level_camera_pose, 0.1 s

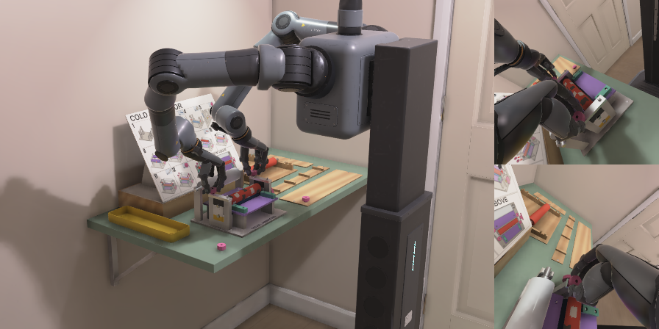R 18 677 2024, -1 100 0, 77 1 64, 16, tips 16 31 123, 25 63 124, 6 63 124, -14 43 57. L -106 676 1854, 0 100 -1, -77 0 -64, 16, tips 17 -30 123, 25 -63 125, 6 -62 124, -14 -43 56. Base. Camera 799, 0 31 95, 100 0 0
R505669756499600500577501564016t500500500i500500500m500500500r500500500 L473669714500600499423500436016t500500500i500500500m500500500r500500500 B500500500

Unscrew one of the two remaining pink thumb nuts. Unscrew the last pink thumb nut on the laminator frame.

R505669756500600500539500592000t504530487i499486495m500486494r500500499 L474669714500600500462500408001t503481494i499511496m500507497r500501500
